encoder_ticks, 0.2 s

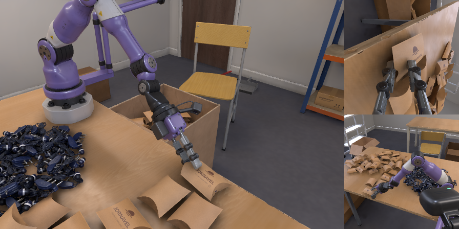R joints -17 41 109 19 -17 112, 464 58 781, 76 -9 -64, 64 -8 77, 18. Camera 715 -288 1171, -58 63 -52, 73 68 1
1852,2513,3291,2265,1859,3323,18

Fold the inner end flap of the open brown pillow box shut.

1852,2512,3288,2264,1862,3322,19
